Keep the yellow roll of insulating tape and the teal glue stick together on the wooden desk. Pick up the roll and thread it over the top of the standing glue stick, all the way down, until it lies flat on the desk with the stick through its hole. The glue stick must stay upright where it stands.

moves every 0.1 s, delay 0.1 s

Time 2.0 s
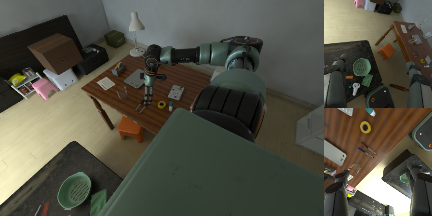C554 R478638381478596514516518403126t500425646i512574647m488574647e566566351 L340630256492571570577460549126t500575645i512426647m488426647e410615178

R503510523510481500500
R504511523510481499500
R504511523511480498500
R505512521511480497500
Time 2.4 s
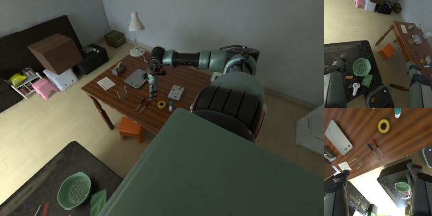C554 R478643392473594521544532416126t500425646i512574647m488574647e567573349 L340630256492571570577460549126t500575645i512426647m488426647e410615178

R507514520511480496500
R508516520512480495500
R509517518512480494500
R510517516511480493500
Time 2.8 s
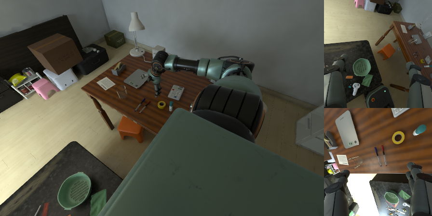C554 R481650402472592528569540440126t500425646i512574647m488574647e566582346 L340630256492571570577460549126t500575645i512426647m488426647e410615178

R510517515510481493500
R510519514510481492500
R510520511509481492500
R510520509509481492500
